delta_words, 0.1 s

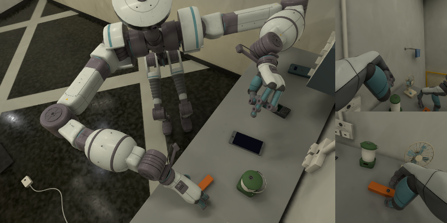R -13 845 162, 23 97 12, 64 -6 -76, 46, tips 21 25 153, 30 91 155, 6 91 155. L 200 571 344, -42 63 -65, -30 58 76, 0, tips 30 -54 100, 26 -60 154, 8 -54 93. Camera 875, -13 83 55, 99 16 0

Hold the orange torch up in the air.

R down 6t500500500i500500500m500500500 Lt500500500i500501500m500500500
